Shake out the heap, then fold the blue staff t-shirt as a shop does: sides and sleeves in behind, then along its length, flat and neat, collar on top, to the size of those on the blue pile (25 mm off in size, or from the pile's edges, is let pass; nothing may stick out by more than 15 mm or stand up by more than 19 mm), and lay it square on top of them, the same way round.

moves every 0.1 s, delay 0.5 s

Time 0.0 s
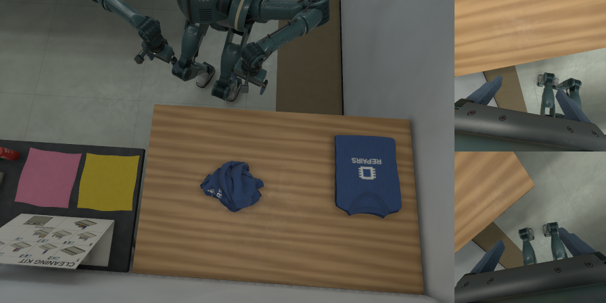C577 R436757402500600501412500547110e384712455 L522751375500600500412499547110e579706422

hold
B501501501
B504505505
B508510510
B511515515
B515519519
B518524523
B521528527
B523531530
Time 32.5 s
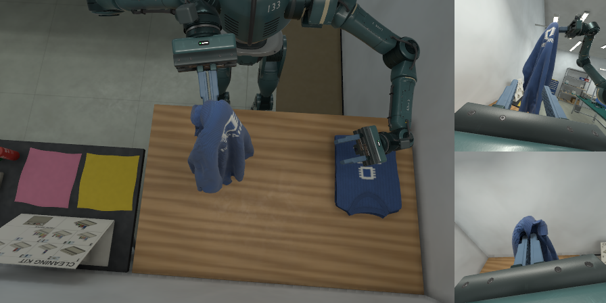C577 R495620296510526404401500490004e429638379 L581691293406476477478495597050e645705380

L479501506499513492500e481483480
L484499507499512493500e482483482
L488498507499511493500e484485486
L491497506499509493500e487486490
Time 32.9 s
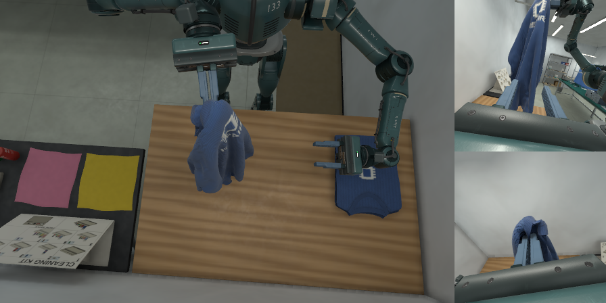C577 R495620296510526404401500490004e429638379 L563696293401488506505502600050e635701365

L493497505499507494500e489487491
L495497504500506496500e491488493
Re499501500 L496498503500505497500e492490495
L498498503500503497500
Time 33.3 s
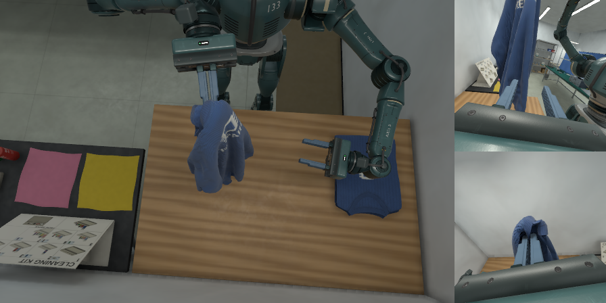C577 R495620296510526404401500490004e429638379 L555696296403500525525502597050e627694356

L499499502500502498500
hold
hold
hold
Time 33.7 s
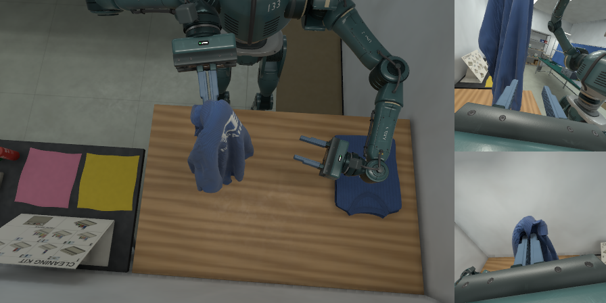C577 R495620296510526404401500490004e428638379 L552695298407508535535500594050e622688352

hold
hold
hold
hold
hold
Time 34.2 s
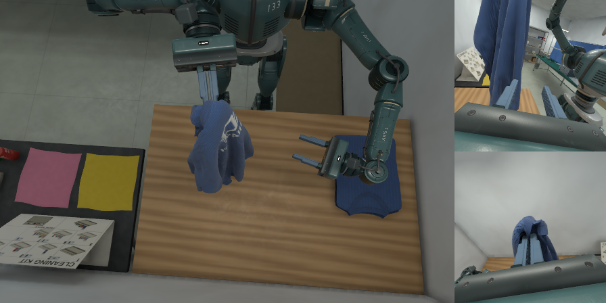C577 R495620296510526404401500490004e428638379 L552694299408510537537500593050e620686351

R500500500497498499500
R500499500494495498500
R499499500491492497500
R499499500489490497500
R500499500488489497500
R500499501487488496500
R500500501487488496500
R500500501488488497500
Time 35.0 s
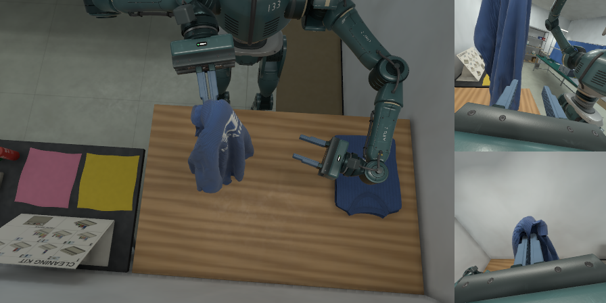C577 R495620296515520403401501485004e426640379 L552694299408510537537500593050e620686352

R500500502490488497500
R500502503491487496500
R500503504493485497500
R500505505496484497500
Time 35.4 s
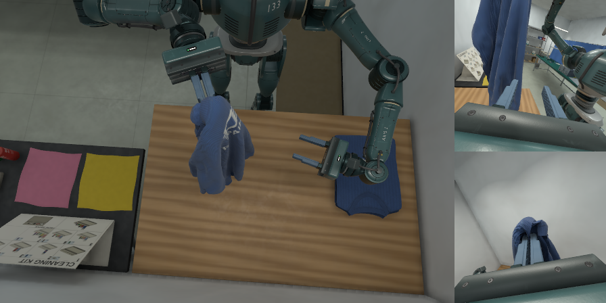C577 R494620296532501405405502468004e417648380 L552694299408510537537500593050e620686352

R501505507497483497500
R502506508497484498500
R502505508497487498500e494493514
R501502506497490498500e497485516
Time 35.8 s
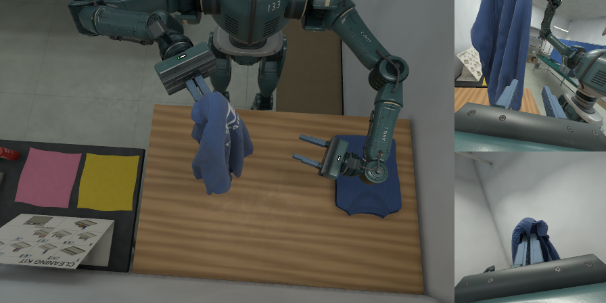C577 R495620297546488412412501453004e410658380 L552694299408510537537500593050e620686352

R502499505497492498500e502473519 L500499500
R501500505498492498500
R499500508498490499500
R500501510498486499500
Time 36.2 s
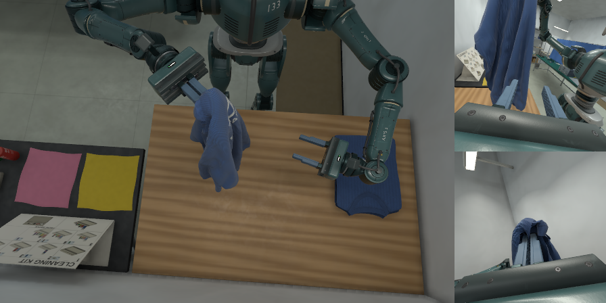C577 R495623300567481428427501432004e405662384 L552694299408510537537500593050e620686352

R502501512499484500500
R503502513501483502500e506494500
R504501515501483503500e503499496
R504501515501483503500e503501493
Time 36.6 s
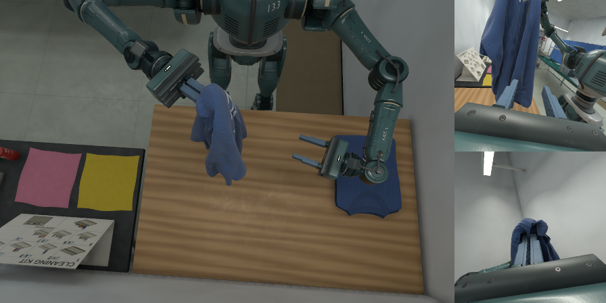C577 R495623303575476438437500423003e406651392 L552694299408510537537500593050e620686351

R503501516501483502500
R502501516501483502500
R502501516501483503500
R502501515501483503500
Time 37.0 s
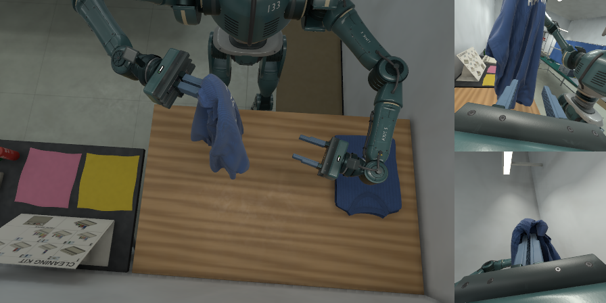C577 R496624308588477458457499410003e409644396 L552694299408510537537500593050e620687351

R502501514500484504500
R502501513499484506500
R502501513499485507500
R503502513498485507500
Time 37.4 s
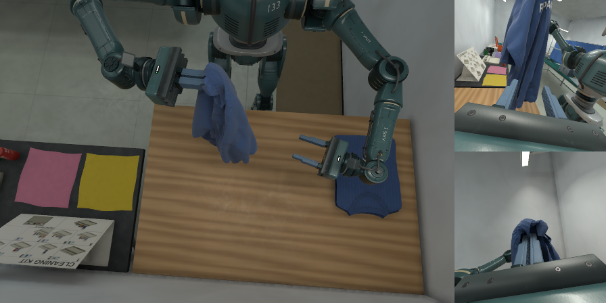C577 R497624315596481481481500402003e411644393 L551694299408510537537500593050e620687351

R503502512498485508500
R503502511499485508500
R503501511499485507500
R503502510499485507500
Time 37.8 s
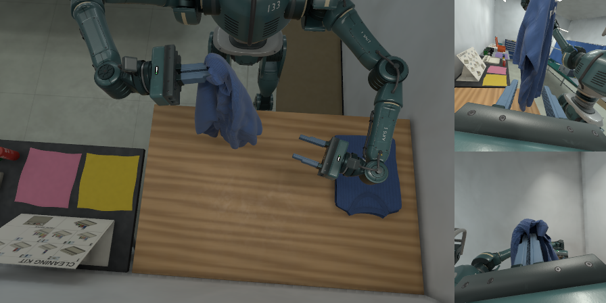C577 R497625320599487502502499400003e415643388 L551694299408510537537500593050e620687351

R503501508499487506500
R502501506499490504500
R501501504499495502500
hold
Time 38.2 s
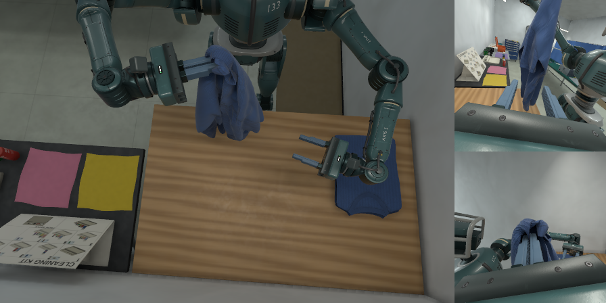C577 R499626326596500527527499404003e422641382 L552694299408510537537500593050e620687351

hold
R500499500
hold
hold
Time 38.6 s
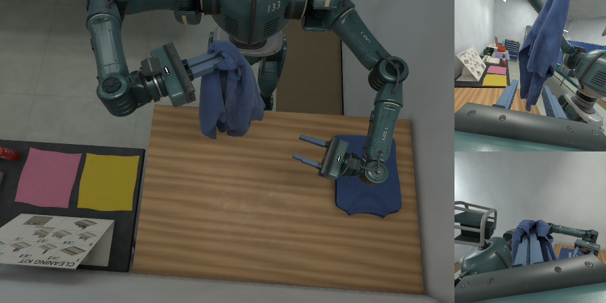C577 R500627329590508543543500410003e430641376 L552694299408510537537500593050e620687351

hold
hold
hold
hold
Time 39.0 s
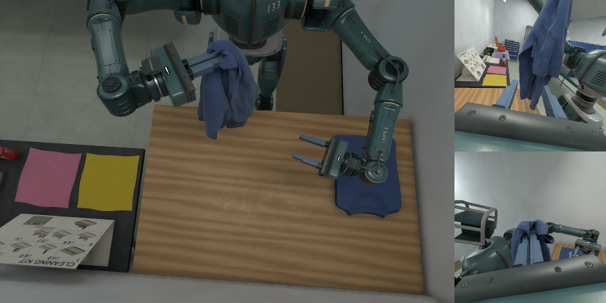C577 R499627329590509543543500410003e430641376 L552694299408510537537500593050e620687351

hold
hold
hold
hold
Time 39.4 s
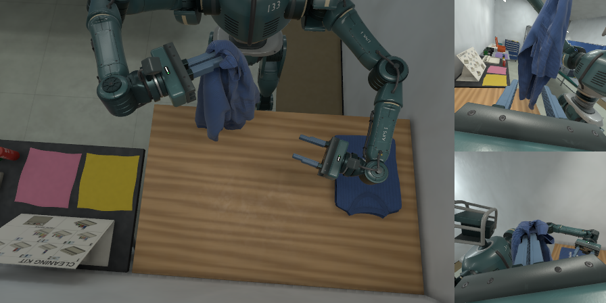C577 R500627329590509543543500410003e430641376 L552694299408510537537500593050e620687351

hold
hold
hold
hold
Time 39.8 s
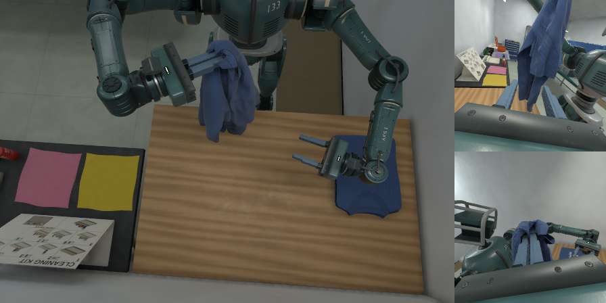C577 R500627329590509543543500410003e430641376 L552694299408510537537500593050e620687351

hold
hold
hold
hold
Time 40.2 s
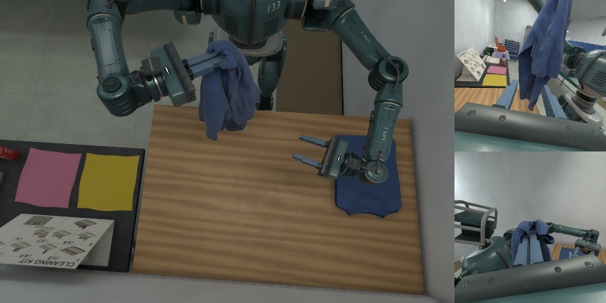C577 R500627329590509543543500410003e430641376 L552694299408510537537500593050e620687351

hold
hold
hold
hold
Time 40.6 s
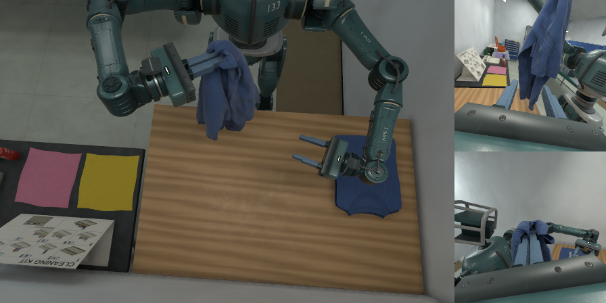C577 R500627329590509543543500410003e430641376 L552694299408510537537500593050e620687351

hold
hold
hold
hold
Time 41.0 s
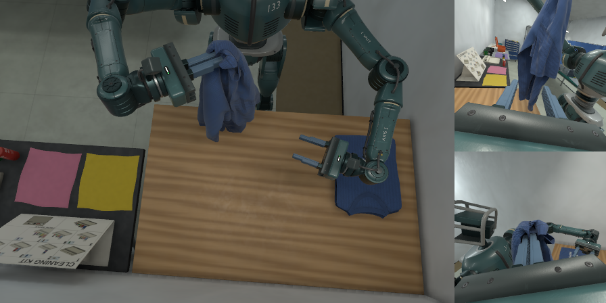C577 R500627329590509543543500410003e430641376 L552694299408510537537500593050e620687351

hold
hold
hold
hold
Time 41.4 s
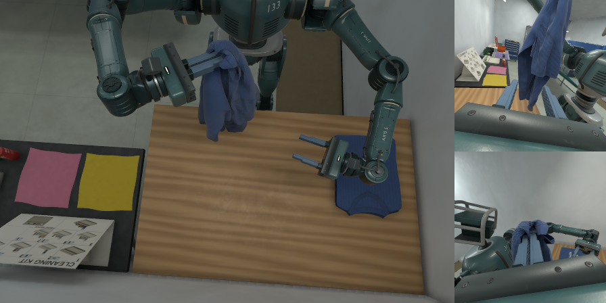C577 R500627329590509543543500410003e430641376 L552694299408510537537500593050e620687351

hold
hold
hold
hold
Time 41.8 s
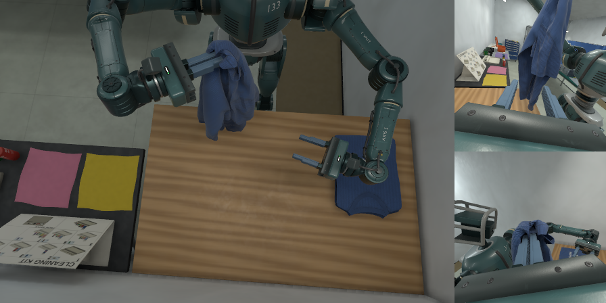C577 R500627329590509543543500410003e430641376 L552694299408510537537500593050e620687351

hold
hold
hold
hold
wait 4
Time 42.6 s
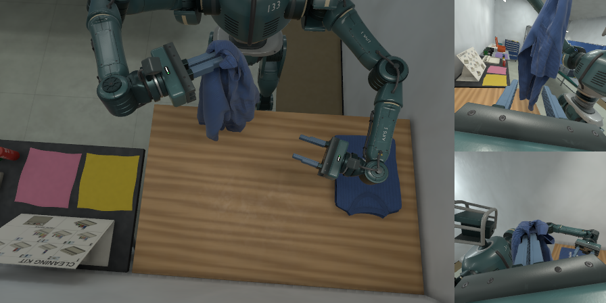C577 R500627329590509543543500410003e430641376 L552694299408510537537500593050e620687351

R502500504500498500500 L498498503500502501500
R505499509500495500500 L496495507500505501500
R508499514500493500500 L494492512501508502500
R509500517501492500500e504495502 L492490515502510503500
R509500518501492500500e505495502 L490489517502511503500
R509500518500492500500 L490488517501511503500
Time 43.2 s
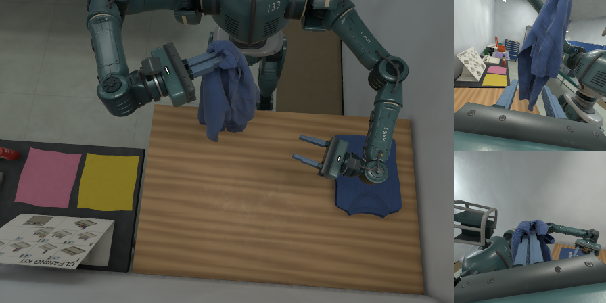C577 R500627329590509543543500410003e430641376 L551694299408510538538500593050e620687351

R509499517500491500500 L490488517501511503500
R509499517500491500500 L490487517502511503500
R509500516500492500500 L490487517502511503500
R508500515500492500500 L489487518501511503500
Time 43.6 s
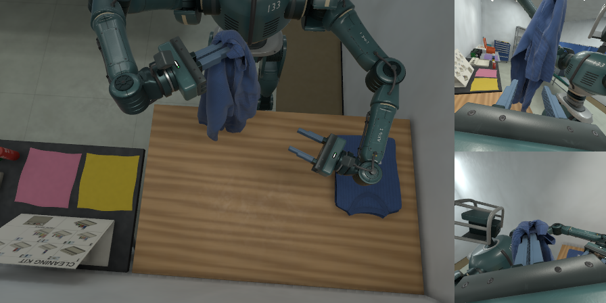C577 R503626336585508552552500415003e432639376 L548690305413506549549499587050e618686350

R507500515500492500500 L489487518502511502500
R508500514500492500500 L489487519502511502500
R507500513501492500500 L489486519502511502500e492493498
R507500513501492500500 L489485520503511502500
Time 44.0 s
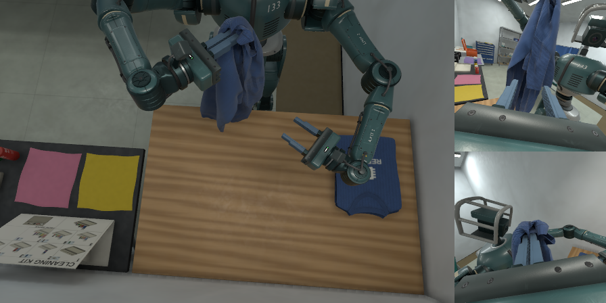C577 R507626342578509561562500421003e434638375 L545686311421502561561500579050e614686348

R506500513500492500500 L488485520503511502500
R506500512500492500500 L488486519502510502500
R505500509500493500500 L490488516502508502500
R503500507500495500500 L493491512501506501500
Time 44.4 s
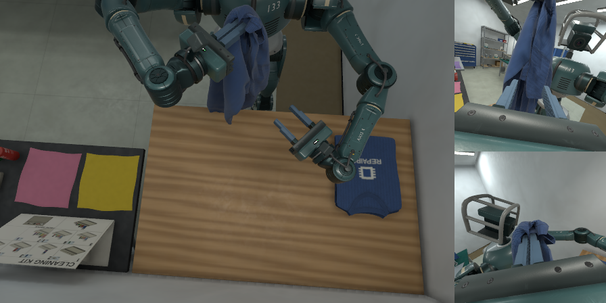C577 R511626349570509571571500430003e436638374 L539679320434497575575500566050e610685346

L496495506
R500499501 L499498502500501500500
L500500500
hold
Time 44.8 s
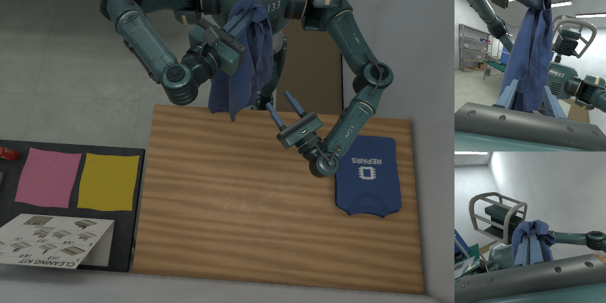C577 R513626355561508579579500439003e439638373 L534673329446493584584500554050e606683345

hold
hold
hold
hold
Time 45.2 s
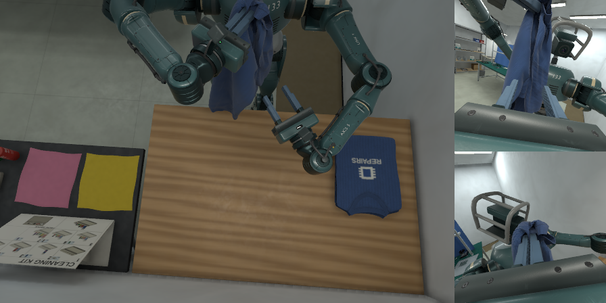C577 R514626356558508581581500441003e441638372 L533671331450492586587500550050e604682344

hold
R500500500
hold
hold
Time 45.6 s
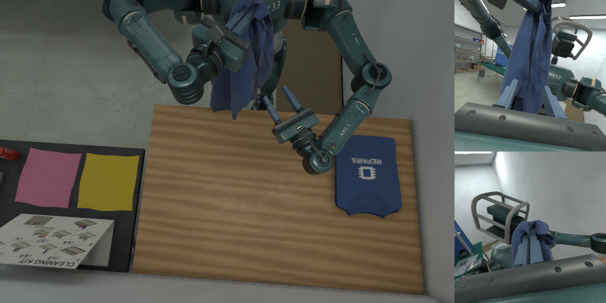C577 R514626356558509581581500441003e441638372 L533671331450492586587500550050e604682344

hold
hold
hold
hold
